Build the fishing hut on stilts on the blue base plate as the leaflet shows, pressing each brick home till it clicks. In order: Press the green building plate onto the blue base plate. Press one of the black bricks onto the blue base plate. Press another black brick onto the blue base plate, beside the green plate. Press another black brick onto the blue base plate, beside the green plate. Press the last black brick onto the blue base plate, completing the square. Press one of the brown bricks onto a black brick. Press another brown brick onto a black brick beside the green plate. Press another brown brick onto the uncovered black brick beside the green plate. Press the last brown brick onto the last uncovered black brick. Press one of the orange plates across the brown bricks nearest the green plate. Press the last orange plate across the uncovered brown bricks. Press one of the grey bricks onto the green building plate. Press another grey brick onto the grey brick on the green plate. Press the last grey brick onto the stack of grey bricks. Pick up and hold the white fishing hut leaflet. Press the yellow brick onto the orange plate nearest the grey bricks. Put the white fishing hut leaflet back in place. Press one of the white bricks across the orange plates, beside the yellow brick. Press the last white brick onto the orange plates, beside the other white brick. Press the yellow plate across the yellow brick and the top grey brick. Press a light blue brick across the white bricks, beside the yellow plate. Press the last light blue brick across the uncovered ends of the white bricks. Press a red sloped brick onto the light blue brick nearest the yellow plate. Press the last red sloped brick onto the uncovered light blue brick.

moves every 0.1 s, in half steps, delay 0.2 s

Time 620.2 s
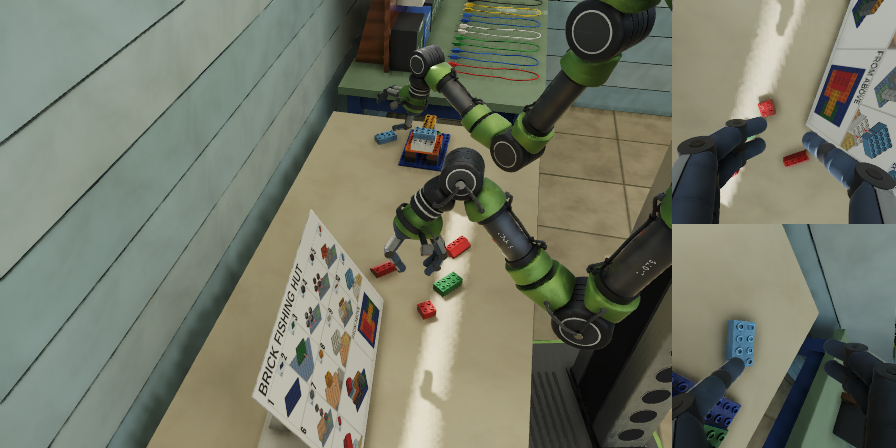C543 R531723616450568553470429563077t500452645i512547646m488547647e605699533 L532702437501600500400501498035t500527645i512475647m488475647e607703406

R500508492444582517500
R500506492440580513500
R500506492438578507500
R500506494436576499500
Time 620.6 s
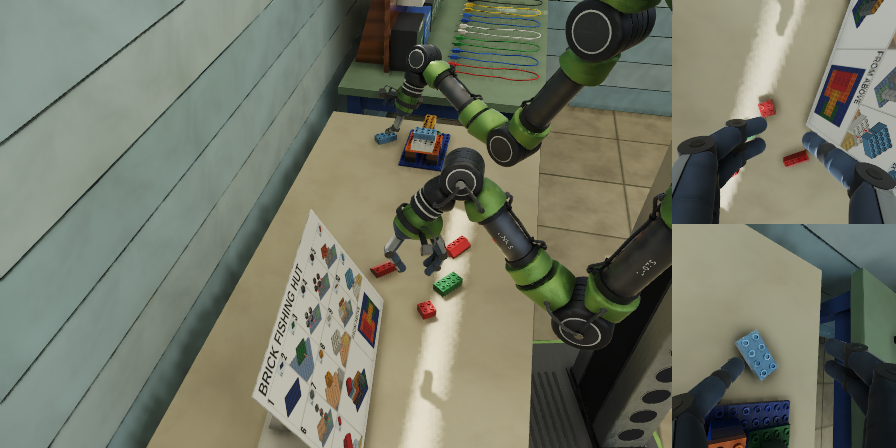C543 R531726615468581549517454587078t500452645i512547646m488547647e602697537 L532702437501600500400501498035t500527645i512475647m488475647e607703406

R498506496436576493500
R498506498438578489500
R496508502444578489500
R492510506452576489500
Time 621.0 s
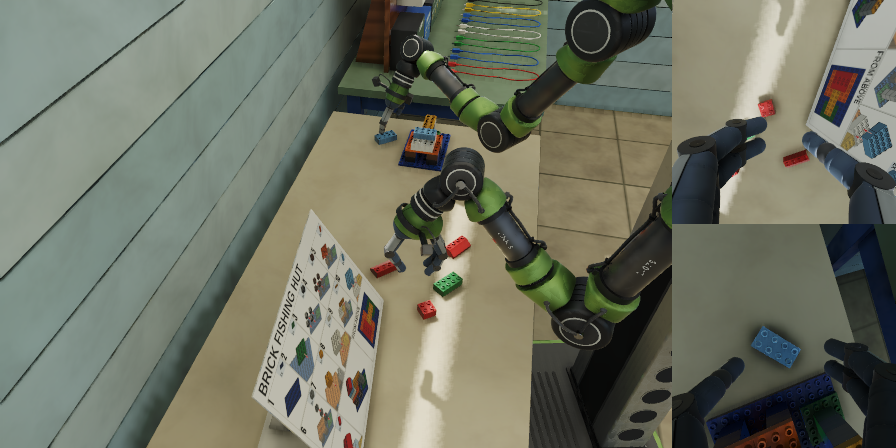C543 R531728614489596524558487580078t500452645i512547646m488547647e597691546 L532702437501600500400501498035t500527645i512475647m488475647e607703406

R490518510466570492500
R490524512478558496500
R494530508490540498500
R496528504
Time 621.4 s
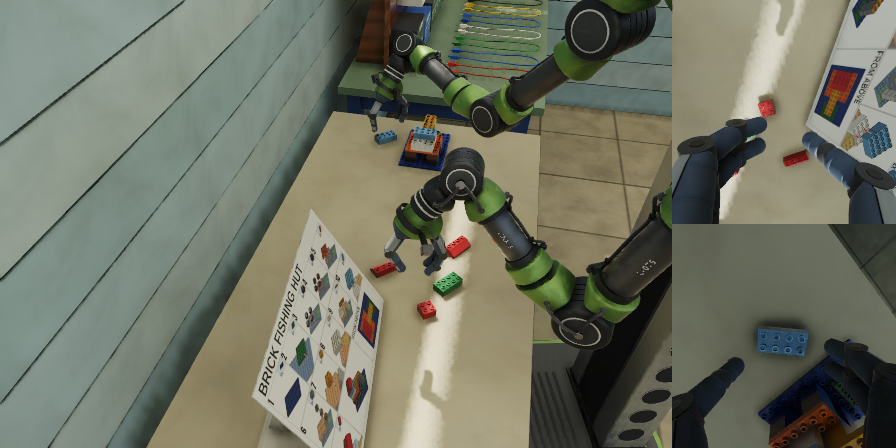C543 R529731615500600501587499549078t500452645i512547646m488547647e594686552 L532702437501600500400501498035t500527645i512475647m488475647e607703406

R500520498500508500500
hold
R502500498
hold
